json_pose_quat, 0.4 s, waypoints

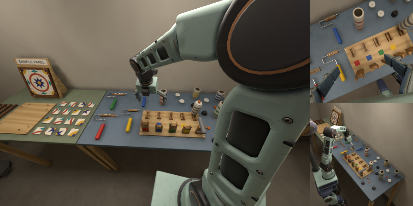R 430 262 235, 25 -6 -97, 0 -100 6, 138. Base. Camera -1 152 675, 68 14 -72, 21 -98 0
{"arm": {"position": [0.430, 0.262, 0.235], "rotation": [0.031, 0.991, 0.003, 0.128], "gripper": 0.138}, "base": [0.000, 0.000, 0.000]}

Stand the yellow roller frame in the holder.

{"arm": {"position": [0.418, 0.387, 0.195], "rotation": [-0.021, 0.963, 0.072, 0.261]}}
